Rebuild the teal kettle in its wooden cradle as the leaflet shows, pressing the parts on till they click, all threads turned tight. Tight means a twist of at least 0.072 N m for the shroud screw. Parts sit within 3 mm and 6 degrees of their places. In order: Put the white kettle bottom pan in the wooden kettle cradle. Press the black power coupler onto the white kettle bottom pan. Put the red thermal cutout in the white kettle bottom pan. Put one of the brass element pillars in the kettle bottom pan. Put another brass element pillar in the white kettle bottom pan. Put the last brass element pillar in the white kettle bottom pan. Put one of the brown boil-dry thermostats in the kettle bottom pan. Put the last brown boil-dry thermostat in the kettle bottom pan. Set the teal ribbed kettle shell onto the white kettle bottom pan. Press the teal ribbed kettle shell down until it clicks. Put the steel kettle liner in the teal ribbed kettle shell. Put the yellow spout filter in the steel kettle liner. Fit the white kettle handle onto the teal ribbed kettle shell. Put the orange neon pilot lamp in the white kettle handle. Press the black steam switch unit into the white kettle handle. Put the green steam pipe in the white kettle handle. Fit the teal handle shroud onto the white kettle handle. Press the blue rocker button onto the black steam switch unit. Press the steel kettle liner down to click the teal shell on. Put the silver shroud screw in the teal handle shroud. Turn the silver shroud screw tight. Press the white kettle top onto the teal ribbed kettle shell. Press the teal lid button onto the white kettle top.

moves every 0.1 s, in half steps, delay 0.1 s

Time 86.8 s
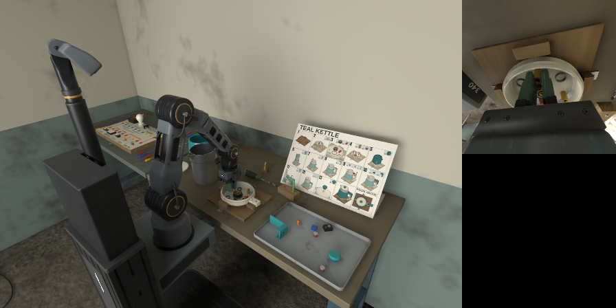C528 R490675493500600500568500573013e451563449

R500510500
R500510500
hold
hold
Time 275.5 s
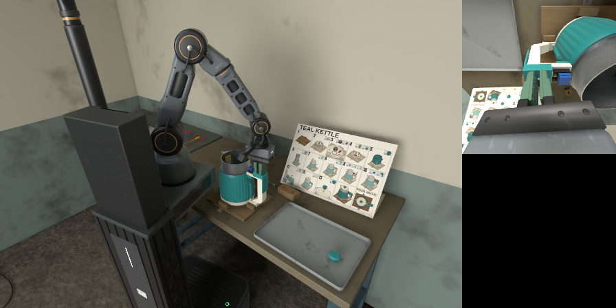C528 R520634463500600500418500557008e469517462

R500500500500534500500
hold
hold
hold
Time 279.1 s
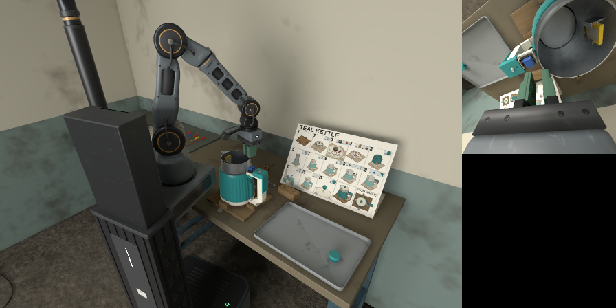C528 R510622479501600499442501581020e453512463

R413498591501410501500
R410506588501406501500
R407516585501408501500
R408524583501412501500
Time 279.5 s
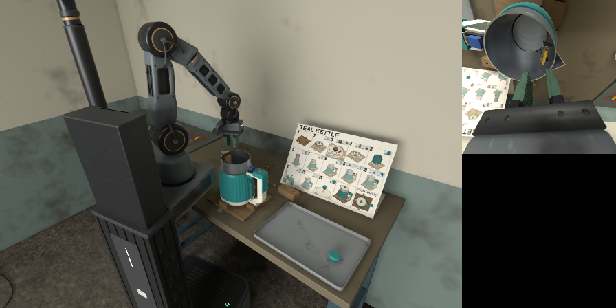C528 R489622500501600499402501521026e443511463

R408532580501416501500
R406536575501422501500
R404544573501430501500
R405550571501438501500
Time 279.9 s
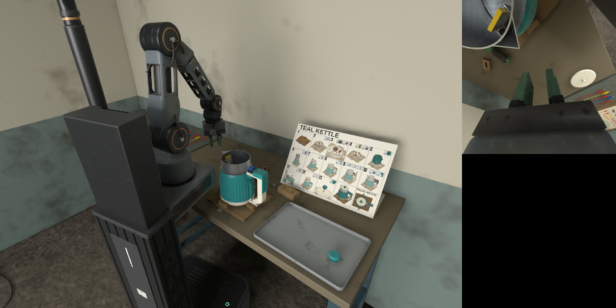C528 R472628515501600500404501471026e445512468

R408556568501446501500
R410560564501454501500
R410566559500464503500
R411572557501470501500
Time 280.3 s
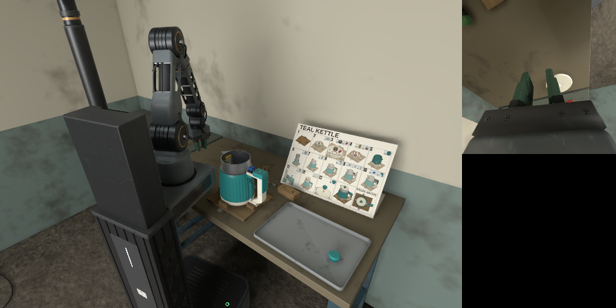C528 R453640529501600500422500438026e445515485

R416580553501478501500
R423584546501486501500
R442572534501492501500
R461552522
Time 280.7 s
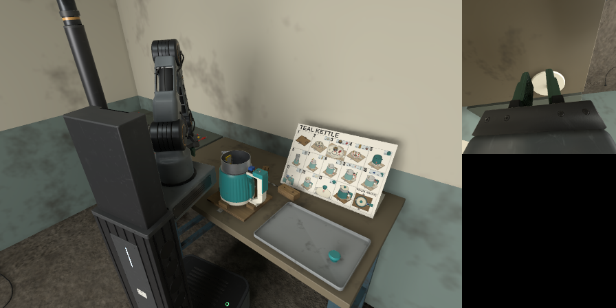C528 R437656539501600500431500427026e438526506

R481528509
R494512503
hold
hold
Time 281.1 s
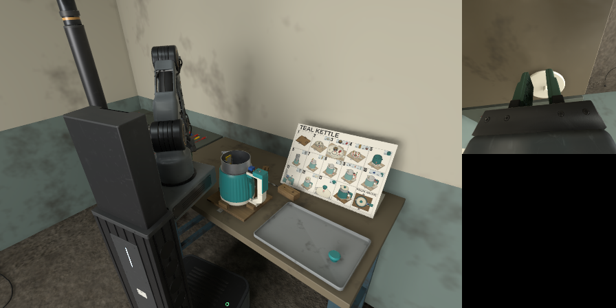C528 R433662541500600500432500427026e435532513

B499500499
B493500489
B481500472
B471501455
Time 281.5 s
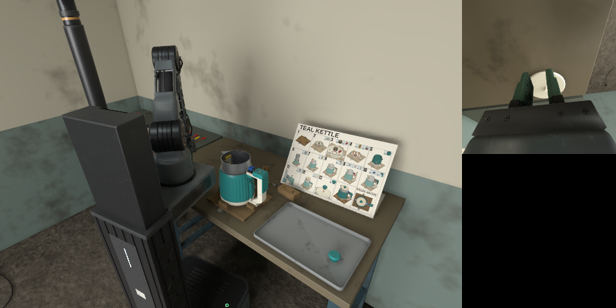C528 R434662540500600500430500428026e435532512

R500498497 B468501451
B474501460
B486500479
hold
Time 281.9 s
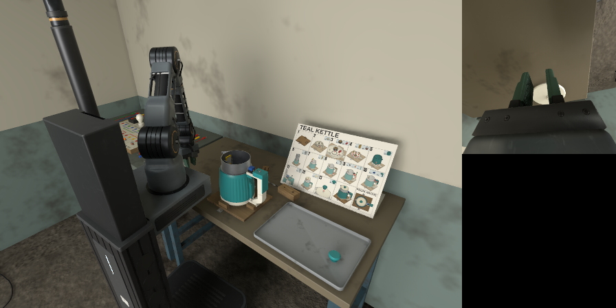C528 R440661528500600500422500438026e437532501

R500500503
hold
hold
hold
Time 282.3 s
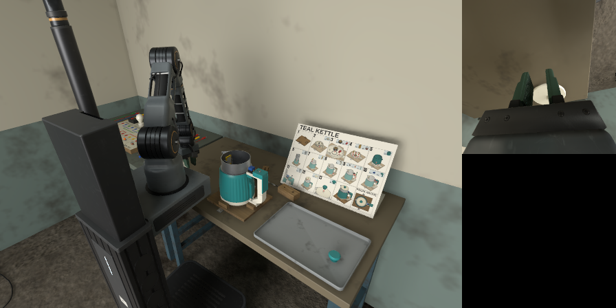C528 R439661529500600500422500438026e437532500

hold
hold
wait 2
R491488511500498500500
R476480525500494500500
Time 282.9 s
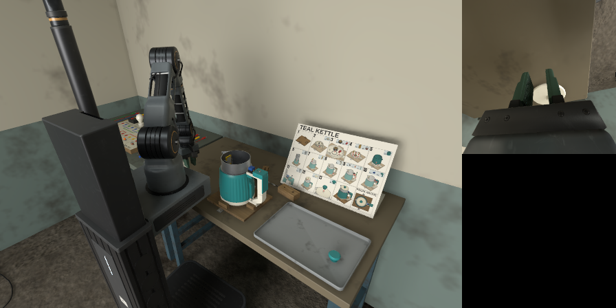C528 R439661529500600500422500438026e437532500

R456486549500486500500
R438504568500480500500
R429518579500478500500
R430528578500480500500
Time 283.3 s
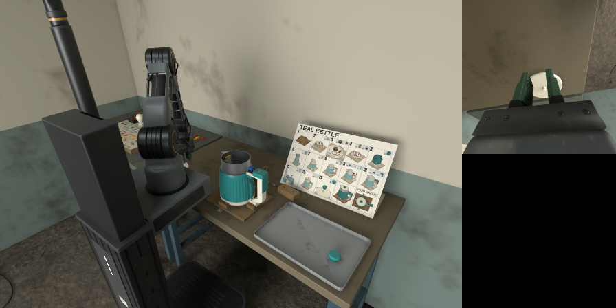C528 R431659538500600500428500431026e432533502

R433540575499480501500
R436550570499482501500
R456548549501488501500
R476540527503492500500
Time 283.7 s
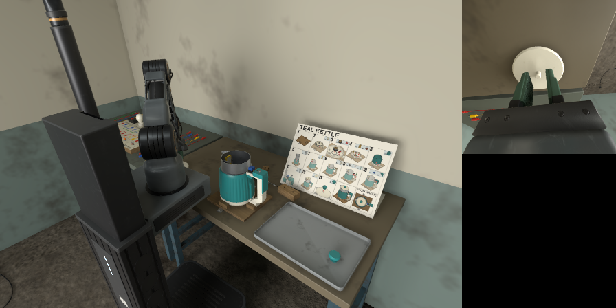C528 R417667555500600499439499421026e423545511

R491524511
hold
hold
hold
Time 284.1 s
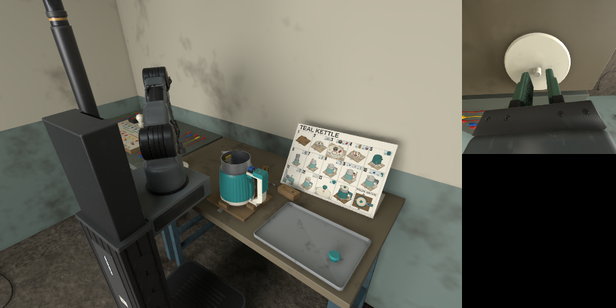C528 R414673558501600500441500419026e421551515

hold
R500500500
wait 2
R503514503499500501500
R503528506
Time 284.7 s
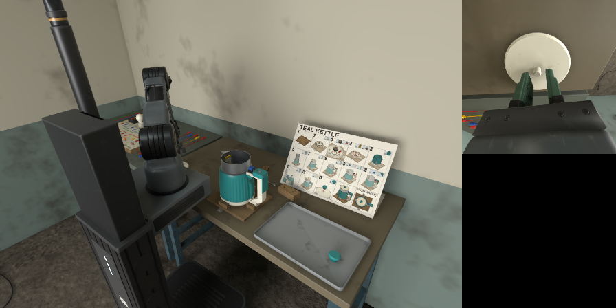C528 R414673558500600500441500419026e421551514

R503532506
R501526501
R501514499
hold
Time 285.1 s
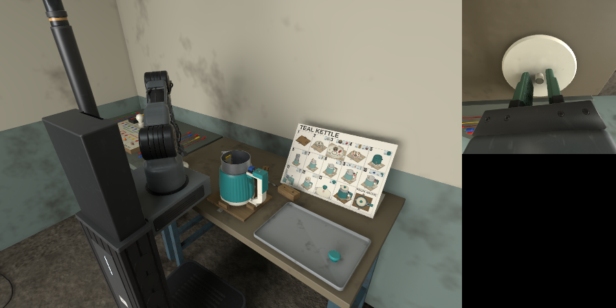C528 R414679559500600499441499419026e421556517

R500500500
R499500499500498500474
hold
R500500500500500500500
hold
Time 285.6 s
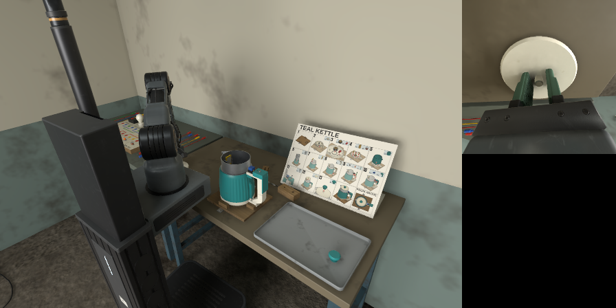C528 R414679559500600499442499419026e421556517

hold
hold
hold
hold
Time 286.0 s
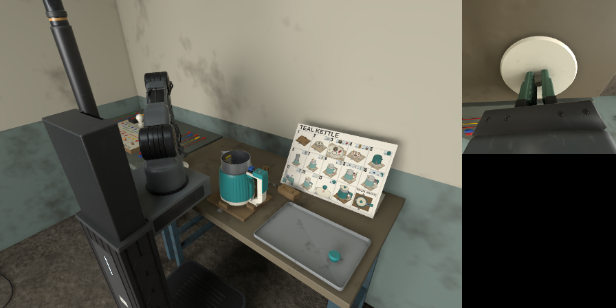C528 R414679559500600500442500419012e421556517

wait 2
R500486500
R501472499
R503456497
R509442492500502500500
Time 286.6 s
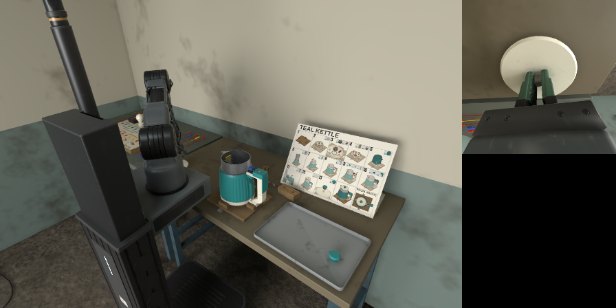C528 R414676559500600500442500419012e421554516

R526420478500508500500
R544402462500514500500
R560400450500518500500
R569408442500522500500
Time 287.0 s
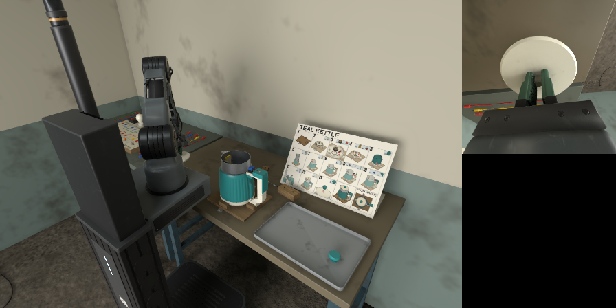C528 R421658553500600500436500423012e425540508

R576418435499524499500
R581424431497526500500
R585430427497526500500
R588434427499526499500
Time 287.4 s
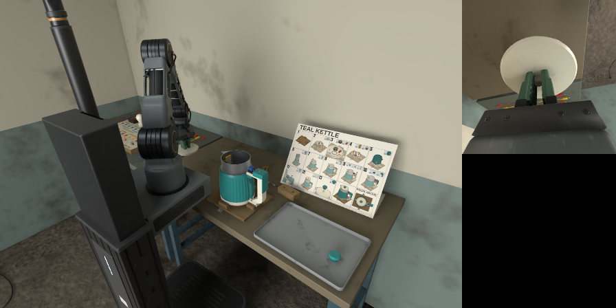C528 R437641539499600500424500436012e434524491

R589440426499528499500
R591444424499528499500
R591448424499528499500
R592450420499528499500
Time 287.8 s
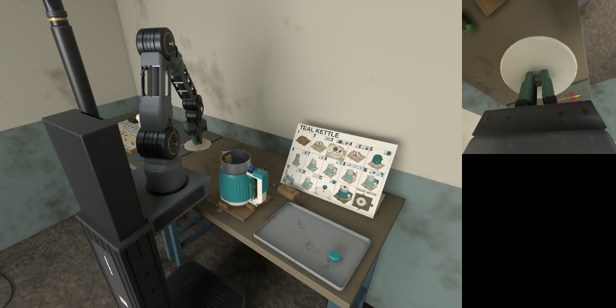C528 R455628523500600500412500452012e440515472

R594456419499530499500
R595460420499530499500
R598466420499530499500
R600472419499530499500
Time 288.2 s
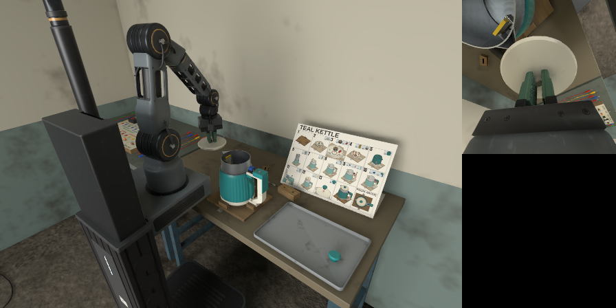C528 R474619506500600500404500472012e439512456

R600484416499530499500
R595498420499528499500
R573518441499522499500
R544532465499512499500
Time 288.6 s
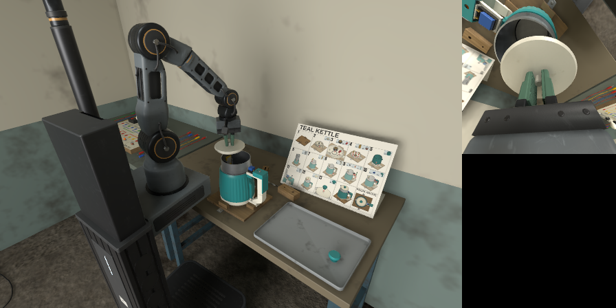C528 R494617489500600501400500492012e440511452

R519526485499506499500
hold
R501500499500500500500
hold
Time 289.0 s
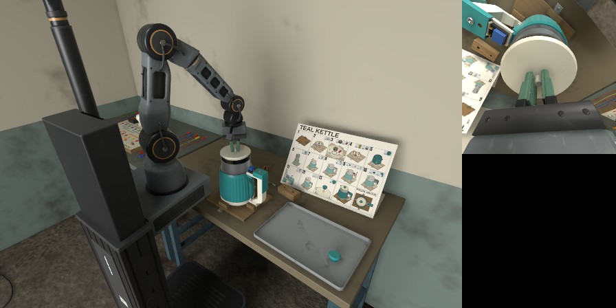C528 R497621486500600500400500496012e445512455

hold
hold
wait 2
R501514501
R501526501501500501500
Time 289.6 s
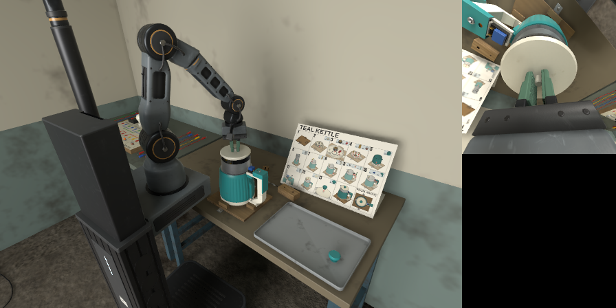C528 R497621486500600500400500496012e445512454

R500524500
R501516499
R499512499
R500512500
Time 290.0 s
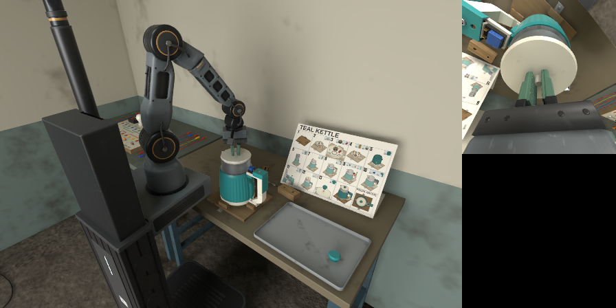C528 R498626486499600501400499496012e449513457

R500510500
R500510500
R500514500
R500518500
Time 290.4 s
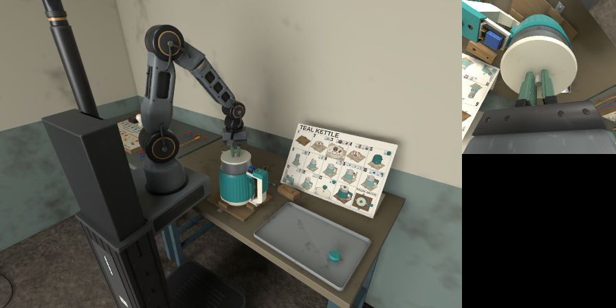C528 R498627486500600500400500496012e450513457

R500520500
R500524500
R500526500
hold
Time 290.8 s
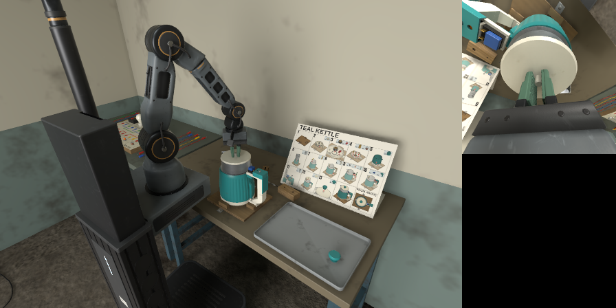C528 R498627486500600501400500495012e450513458

hold
R500514500
R500502500
R500500500
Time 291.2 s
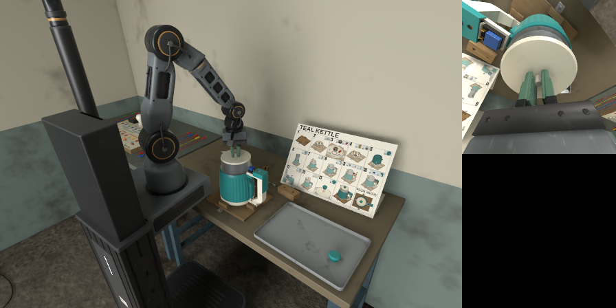C528 R498627486500600501400500495012e450513457

hold
R500498500
hold
R499496499
R497496497
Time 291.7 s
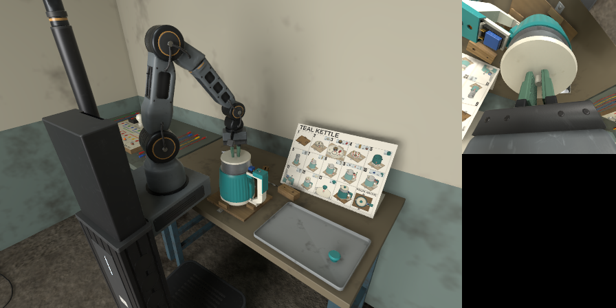C528 R497627486500600501400500496012e450513457

R497498497
R500500500500500500510
R500500500500500500505
hold
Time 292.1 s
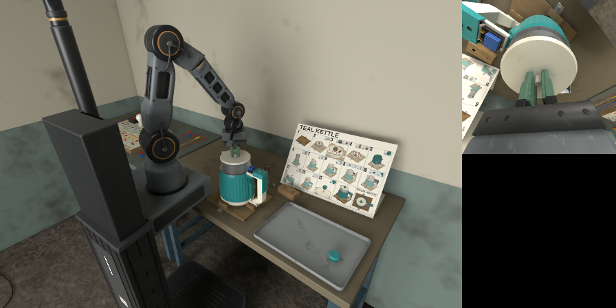C528 R497627486500600501400500496017e450513457

hold
hold
hold
hold
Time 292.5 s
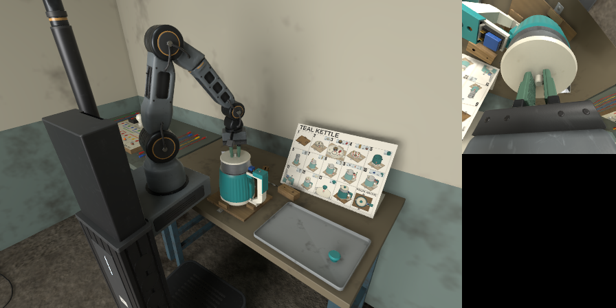C528 R497627486500600501400500496017e449513457

hold
R500492500
R500480500
R500470500
R501466499
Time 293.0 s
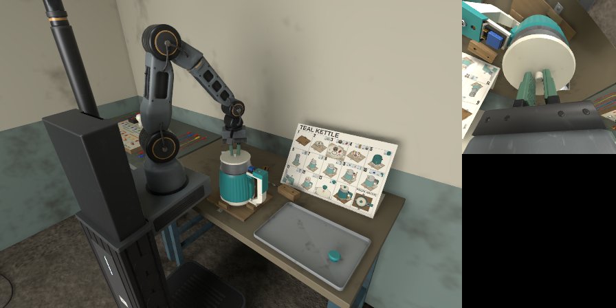C528 R497623486500600501400500496017e447513455

R510464488500504500500
R524468473500510500533
R550486445500520500500
R575508422500528500500
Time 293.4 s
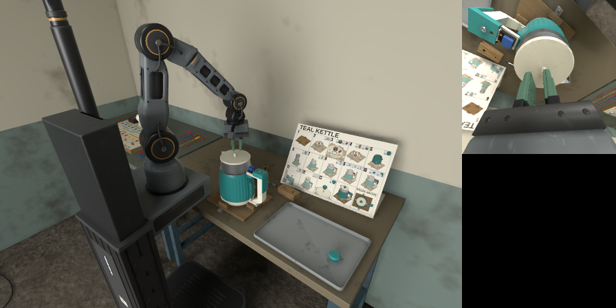C528 R501617482500600501400500501017e444512453

R584528411499530501500
R584538409497532500500
R581544411499532499500
R581550411499530499500
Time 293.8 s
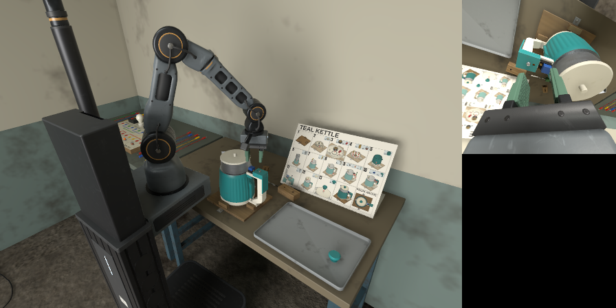C528 R518623463499600501403499523043e455514452

R583554413499530499500
R583554413499530499500
R580556413499530499500
R578558414499530499500
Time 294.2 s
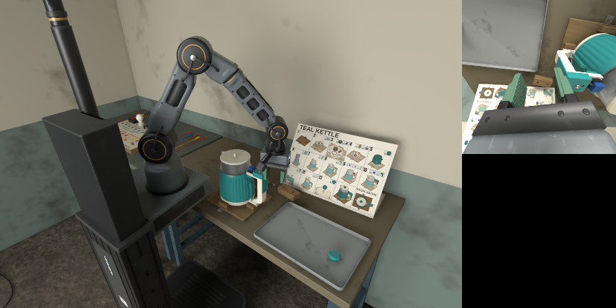C528 R534634445500600501410499544050e473522447

R580560415499530499500
R578562417499530499500
R578564417499530499500
R577564418500530500500
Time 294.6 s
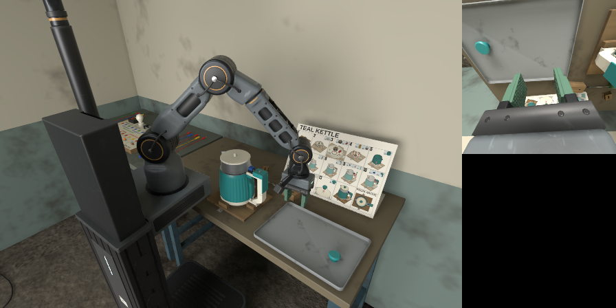C528 R553648424500600500424499564050e493539436

R577566418500528500500
R575570420499528499500
R574572421499528499500
R569572428499526499500
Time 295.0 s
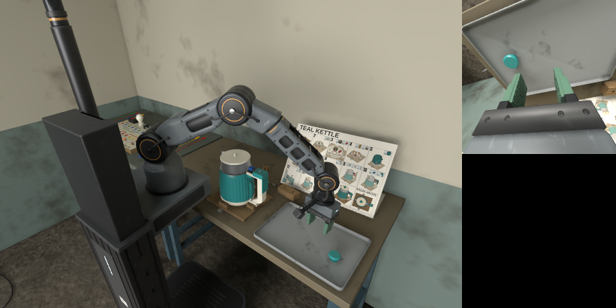C528 R566660409499600501437499577050e502555429

R553564446499520499500
R534550466499514499500
R516528485
R506512495
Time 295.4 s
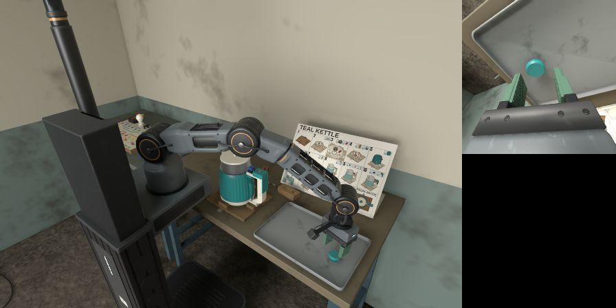C528 R576672398500600500447500585050e507577423

hold
hold
hold
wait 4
R497516497
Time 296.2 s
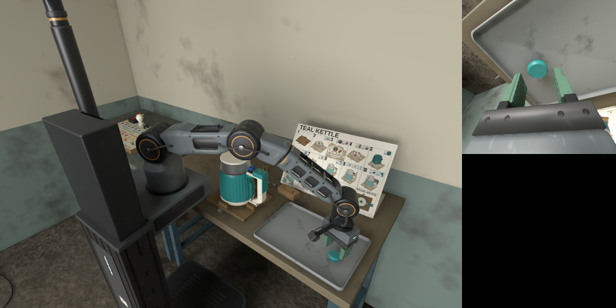C528 R576672398500600500447500585050e507579422

R495532494
R495536494
R499528499
R499516501
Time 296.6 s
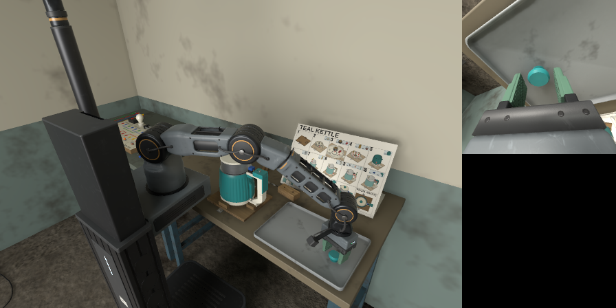C528 R575678397500600500447500585050e508583422

R500506500
hold
R500500500500500500460
R500500500500500500460
R500500500500500500460
